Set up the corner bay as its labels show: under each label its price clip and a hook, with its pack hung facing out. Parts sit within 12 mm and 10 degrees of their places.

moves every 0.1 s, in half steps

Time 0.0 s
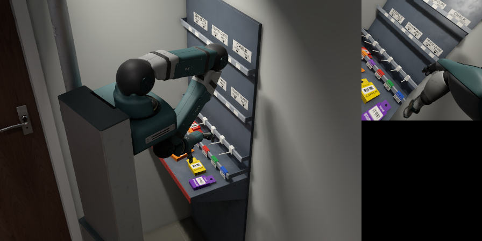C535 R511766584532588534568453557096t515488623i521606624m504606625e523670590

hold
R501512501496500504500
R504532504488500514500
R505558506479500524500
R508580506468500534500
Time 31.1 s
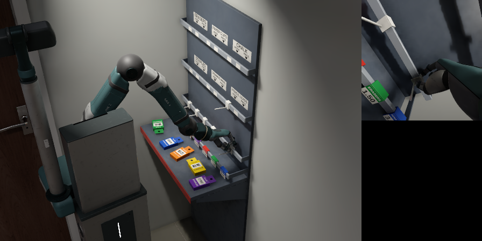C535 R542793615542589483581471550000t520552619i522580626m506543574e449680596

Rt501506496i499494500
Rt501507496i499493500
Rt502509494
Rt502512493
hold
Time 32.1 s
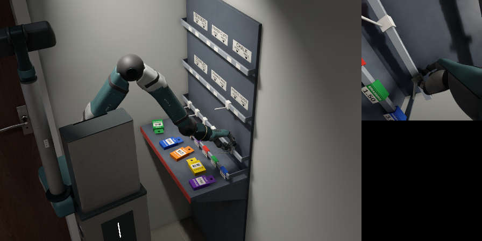C535 R542793615542589483582471550000t521556617i521580626m506543574e449680596

R500456500
R488442495500500497500
R471438489502502496500
R453428483505504493500
R439422480505504490500
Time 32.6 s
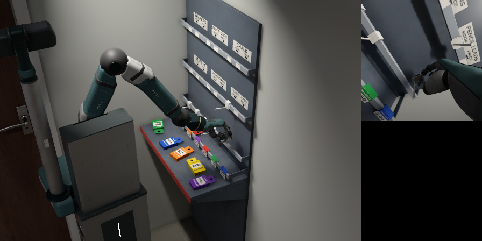C535 R535776613545588484581467548000t521557616i521581626m506543574e436672593

R436416480505504490500
R443410481505504493500
R457404488504502496500
R468398494503502497500
R480394502504500499500
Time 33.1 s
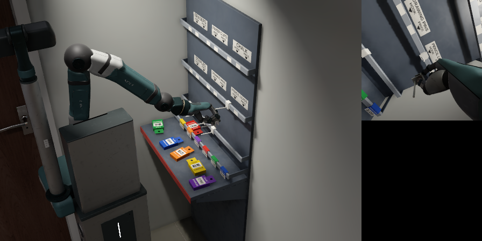C535 R523751610550586487580460545000t521557616i521581626m506543574e407665588

R493390507
R498390510504500502500
R501392510504500502500
R499392511504500502500
R499390511
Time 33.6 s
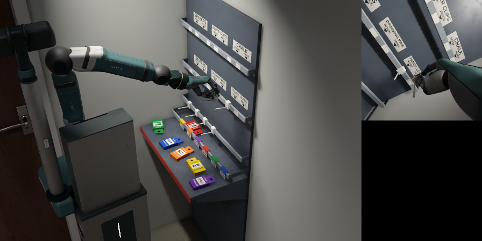C535 R522722612549587490580460544000t521557616i521581626m506543574e392666585

R504390513504500502500
R508394515504500502500
R517396522504498504500
R524398530504498504500
R535406536505498506500
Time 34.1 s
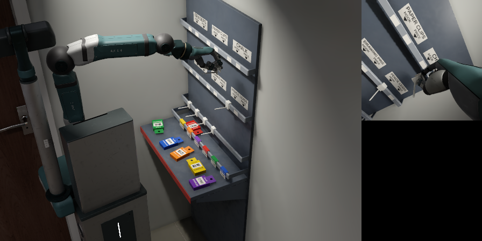C535 R526695618546589493581461543000t521557616i521581626m506543574e393665585

R543414539505498506500
R542434538504498507500
R534454532
R519476518501498501500
hold
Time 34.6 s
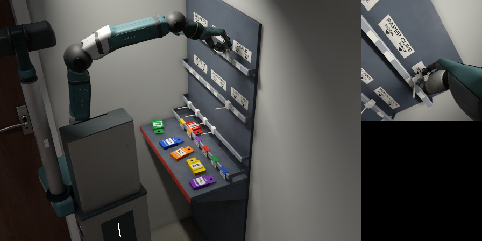C535 R534682625542591496582464544000t521557616i521581626m506543574e407665588

R499498501501500499500
hold
R503502500496496496500
R510508499469478474500
R515514502444464456500
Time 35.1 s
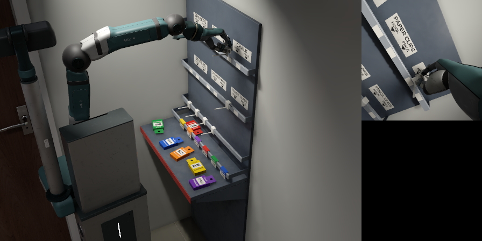C535 R536683625553584488573462557000t521557616i521581626m506543574e406665588

R515514505455472465500
R515510508
R514506506497498497500
R508504503
R501510501
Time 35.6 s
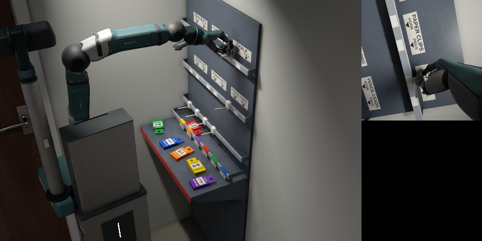C535 R539685626564575482563463568000t521557616i522581626m506543574e405665588

R500520500
R500526500
R501528499t503506496
R503526500t503504497
R503520500t503504497
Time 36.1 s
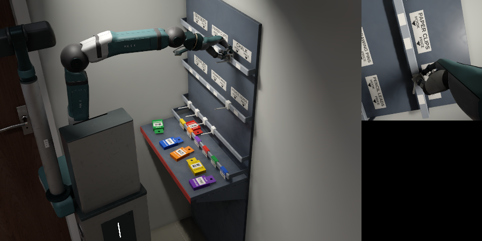C535 R539690626564575482563463568000t522557615i521582626m506543574e404665588

hold
R501506501
Rt500505498
hold
Rt499500500i500507500
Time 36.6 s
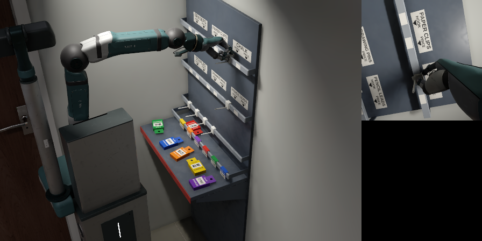C535 R539691626564575482563462568000t523557616i521582626m506543574e404665588

hold
Rt498500500i500507500
Rt498500500i500506500
Ri500502500
hold
Rt500501500i500498500
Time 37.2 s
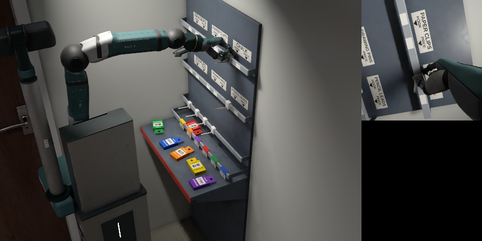C535 R539691626563575482563463568000t521557616i521590626m506543574e404665588

Rt501501500
hold
Rt499501499
Rt498501499
hold
Rt498501499
Rt499501499
R499498499t500501499
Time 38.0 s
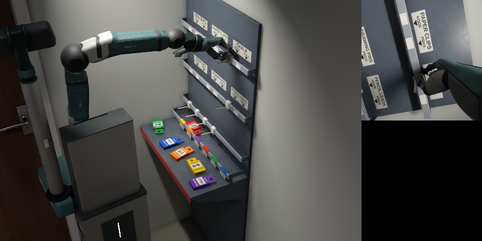C535 R539691626563575482563463568000t520557615i521589626m506543574e404665588

R496496498t502501500
R496488498t503500500
R496478498
R483474499503502503500t501500500i500501500
R465478500507502507500
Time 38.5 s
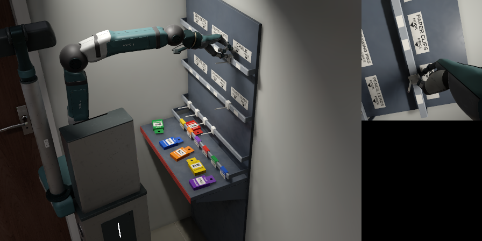C535 R537688626563576483564463567000t523557615i521589626m506543574e403665587

R438502502512504511500
R425534506516504515500
R441568515518504517500
R468592524516504515500
R486604526515504514500
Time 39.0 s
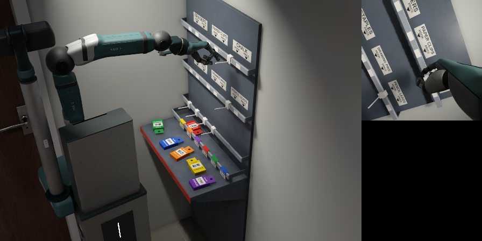C535 R522699628553584491570462560000t523557615i521590626m506543574e393665584

R489606526515504514500
R486604526515504514500
R487606528515504514500
R489606526514504512500
R489606526512504513500
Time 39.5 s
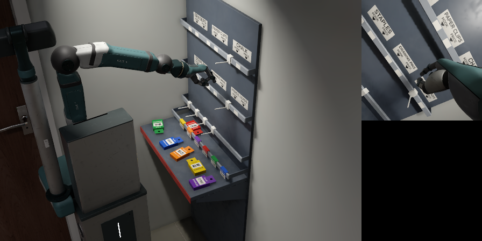C535 R519727635543590501577463552000t523557615i521590626m506543574e397665585

R491606526512504513500
R496606528512504511500
R501606531512504511500
R505606530509504510500
R511606530509504510500
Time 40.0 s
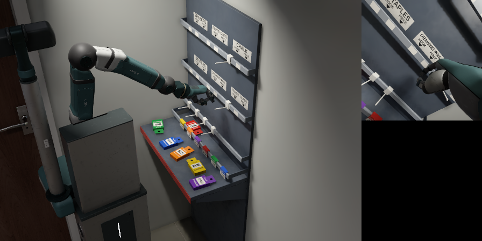C535 R518755643533594509582466546000t523557615i521590626m506543574e412666592

R515604532510504508500
R518602532510504508500
R521598529508504506500
R520582525507502505500
R515562519504502504500
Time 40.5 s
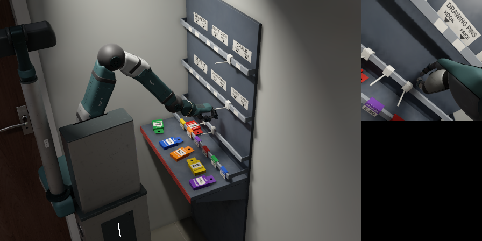C535 R523781651527595515586469540000t523557615i521590626m506543574e434673603

R507532510
hold
hold
hold
R500500500
Rt496490506i500497500
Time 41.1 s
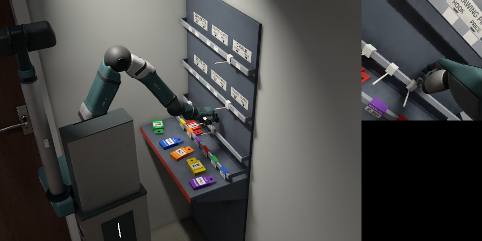C535 R524785652526595516587470540000t523557615i521590626m506543574e438675605

hold
Ri500497500
Ri500498500
Rt499498501i500498500
Rt499497501
Rt499497502
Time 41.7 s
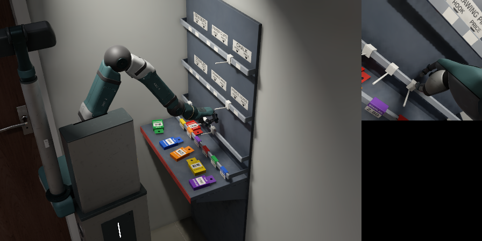C535 R524785652526595516587470540004t519546622i521586626m506543574e438675605

Rt500497502
Rt500498501
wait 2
R504516502
R508534503
R507540505
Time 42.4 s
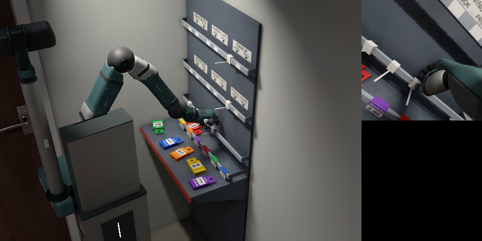C535 R525790652526595516587470540006t518543623i521586626m506543574e440677606

R503534503
R500518500
R499508499
Rt500499500
hold
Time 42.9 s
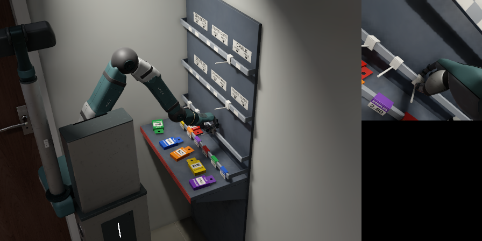C535 R525793653526595516587469540004t519546622i521586626m506543574e443679608

Rt501501499i500494500
Rt504510496i500493500
Rt504512495i501493500
Rt502512494i500493500
R500498500t499508495i500493499
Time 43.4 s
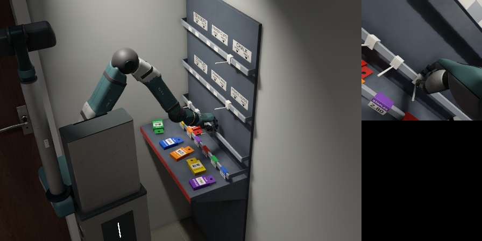C535 R525794652526595516587470540000t522555618i521579626m506543574e444679608

Rt498508494
Rt499510493
Rt500511493
Rt501510494
Rt501508496
hold
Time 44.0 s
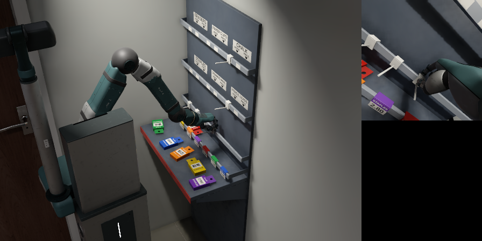C535 R525793652526595516587470540000t521556617i521580625m506543574e444679608

hold
R501478501
R500454500
R492434500501500499500
R483424499503500500500
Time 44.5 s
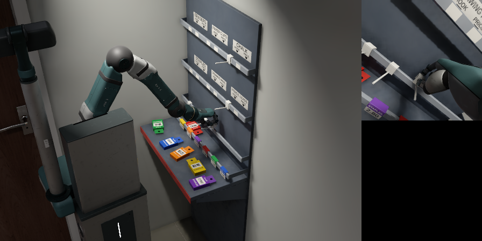C535 R524785652527595516587469539000t521556617i521580625m506543574e438675605

R473408500504502502500
R466398498505502503500
R463392498505502503500
R465390500505502503500
R469390501504500502500
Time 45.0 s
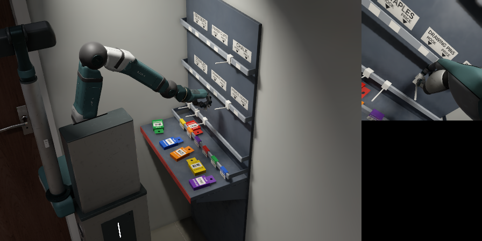C535 R516759652525595520588469537000t521557617i521580625m506543574e416666594

R472388501506500500500
R474388504
R474388504504500502500
R476388506504500502500
R476388506504500502500
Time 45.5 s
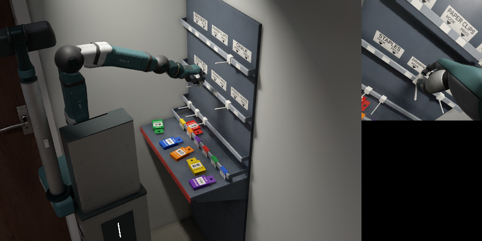C535 R509729653525594524588468536000t521557617i521580625m506543574e398665585

R480388507504498499500
R484388509504498499500
R496390517506500500500
R510392526506500500500
R528398534507500499500
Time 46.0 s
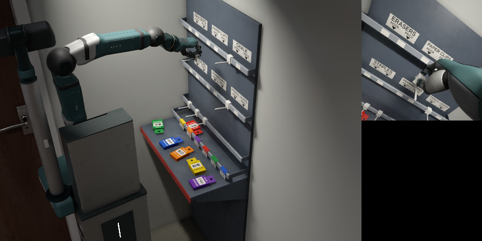C535 R506700656524593529587466535000t521557617i521580625m506543574e394665582

R540406539507500499500
R542428535506500497500
R537450529506500497500
R520474517
R507490507
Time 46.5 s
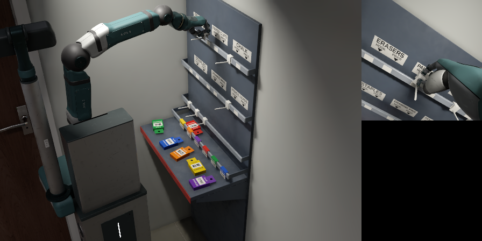C535 R515683664526591532587464533000t521557617i521580625m506543574e405665589

hold
hold
R507508502504504502500
R515516505507506505500
R518516508
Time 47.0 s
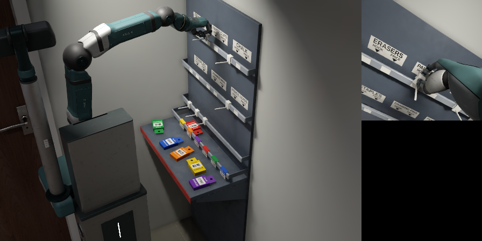C535 R517685665525590535589464529000t521557617i521580625m506543574e406665589

R518510508
R512504505
R507504502
R503510500
R501518501
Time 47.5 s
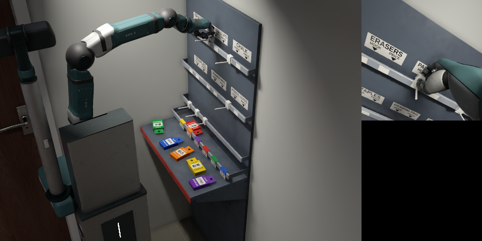C535 R519687666525590535589464529000t521557617i521580625m506543574e408665591

R501524501
R500526500
R500522500
R500518500
R500510500
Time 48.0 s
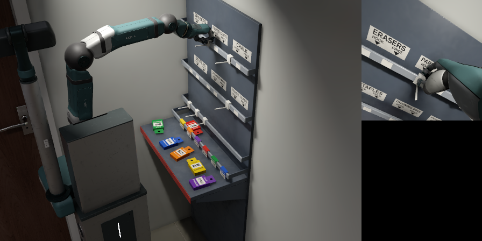C535 R519692666525590535589464529000t521557617i522581625m506543574e407665590

hold
hold
Rt500501500i500507500
Rt501500500
Rt500500501i499507500
Ri500506500
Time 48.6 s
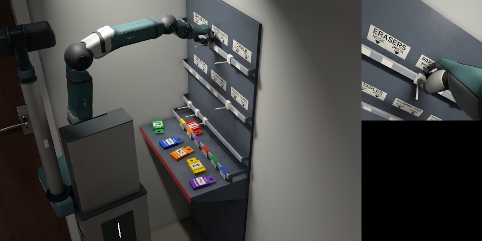C535 R519693666525590535589464529000t521557617i521588626m506543574e407665590

Rt500499500i500503500
Rt500500499
Rt500501499i500499500
Rt500503498
Rt501504497
Rt501506496
Rt501506496
Rt501507496
hold
R499498499t501506498
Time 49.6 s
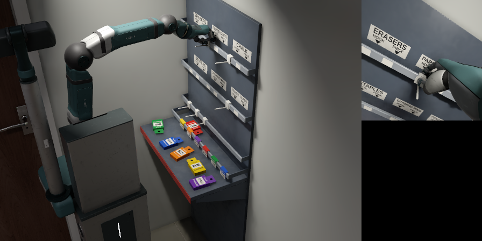C535 R519693666525591535589464529000t521558616i521590626m506543574e407665590

R496494498t500505498
R497484497t500504499
R496476498t500501499
R483474505500498500500t500498500
R464478516501494499500t500495502
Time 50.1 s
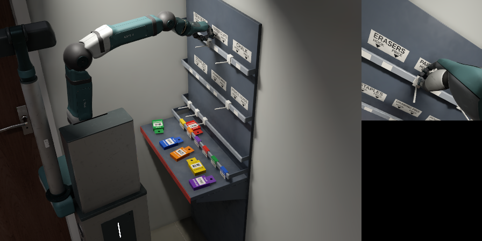C535 R517689666525590535589464530000t521561615i521590626m506543574e406665589

R435492529503488497500t500496502
R413512538502482496500i500501500
R417546537502482496500t500498501
R438576529501486499500t500498501
R469598517
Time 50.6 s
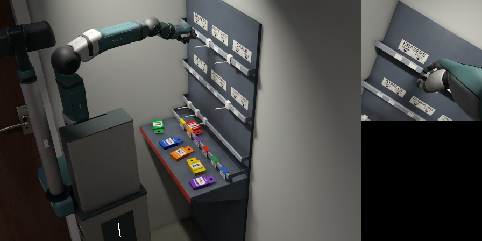C535 R499696674523589539583461540000t521556617i521591626m506543574e397665583

R496608504t500501499
R509612498500502503500t500502499
R512614495t500502499
R512614495499502501500
R513612494499502501500
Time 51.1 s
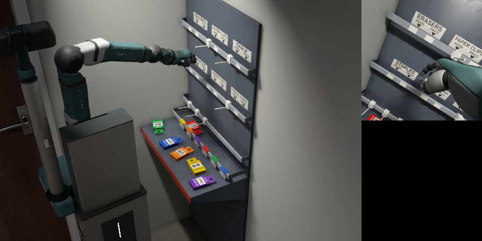C535 R500725674522589539584462539000t521557617i521591626m506543574e400665586

R515612492499504501500
R517612492
R519610494499504501500
R522610494497504503500
R527608494497504503500
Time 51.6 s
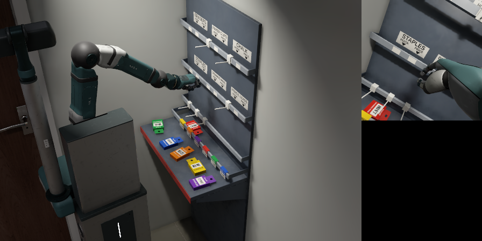C535 R505754672522590537585464537000t521557616i521591626m506543574e414666596

R530608495496504504500
R536608495497506505500
R537602496497506505500
R531584496497504505500
R526562496497504503500
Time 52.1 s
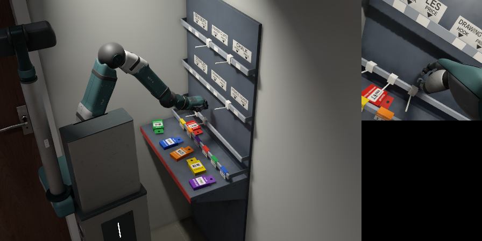C535 R513781671519592533589469535000t521557616i521591626m506543574e433674609

R514532495499502501500
R506510497
hold
hold
Rt499493504i500496500
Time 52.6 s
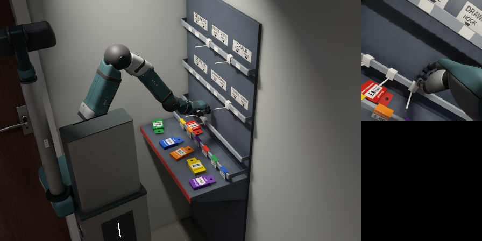C535 R515785671519593532589470534000t521557616i521591626m506543574e437676610

Rt498488505
Rt498489505i500496500
hold
Rt499497502
Rt499497501
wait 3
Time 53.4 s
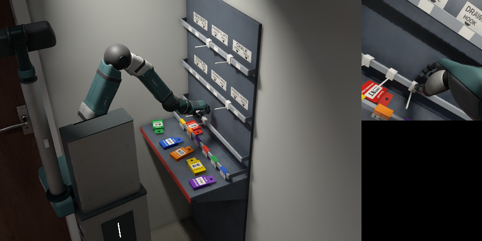C535 R515785671519593532589470534007t518543623i521586626m506543574e437676610

R503518503
R505536506
R504542504
R501534501
R499520499
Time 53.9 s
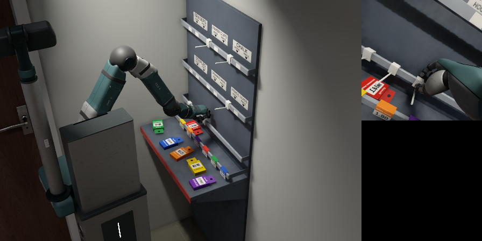C535 R516793671519593532589470534007t518543623i521586626m506543574e441680614

hold
Rt500500501
Rt500500501
Rt502500500i500493500
Rt504509496
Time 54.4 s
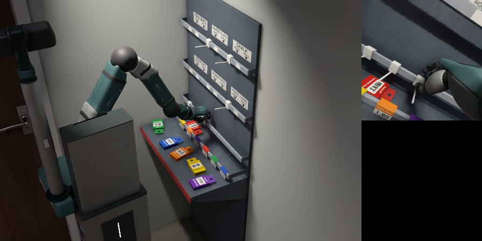C535 R516793671519593533589470534002t519547622i521584626m506543574e442680614

Rt504512494i500493500
Rt502512494i500494500
Rt499508495i500493499
Rt498508495
Rt498508494
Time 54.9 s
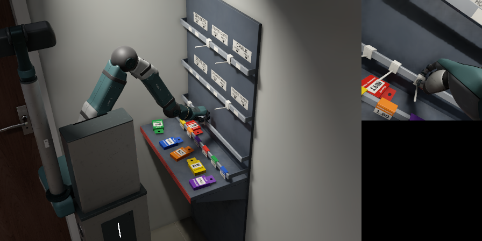C535 R516794671519593532589470534000t521555618i521580625m506543574e442680614

Rt500509494
Rt501510494
hold
hold
R501480501
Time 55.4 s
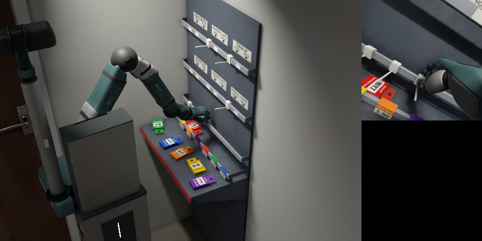C535 R515794671519593532589470534000t521557617i521580625m506543574e442680614

R500458500
R497442494501500499500
R492434488502500496500
R485420481503500495500
R479406473503502492500
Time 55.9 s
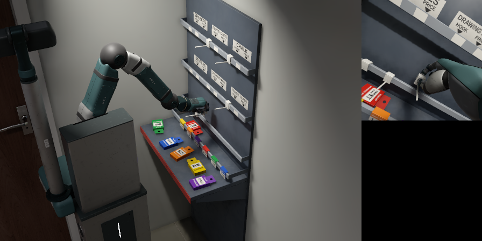C535 R514778669521592533588467534000t521558616i522581625m506543574e432673607

R476402468505502490500
R478402469505502490500
R484402474503502492500
R493400480
R507400493497502500500
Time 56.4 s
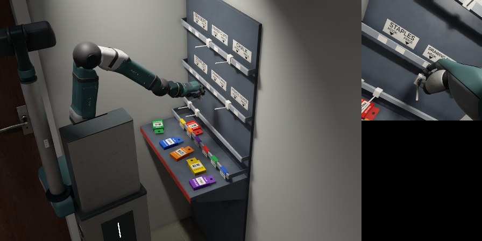C535 R510752662529589536586460531000t521558616i522581625m506543574e412666593

R522404507496500504500
R529424514494500508500
R527448516494500508500
R516474509
R505492503
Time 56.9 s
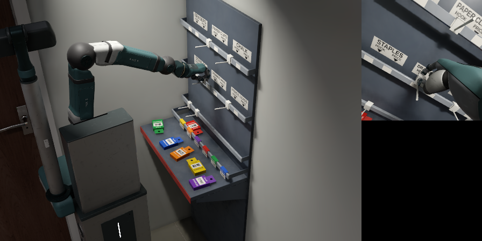C535 R515735664524592532588466532000t521558616i522581625m506543574e409665591

R500498500
hold
R501502501
R508512506506502500500
R514522509510504499500
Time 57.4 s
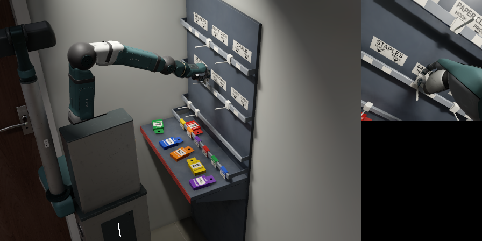C535 R516736665525591533588465531000t521558616i522581625m506543574e410665592

R516520509509504498500
R517512507
R512504505
R508504503
R504508502
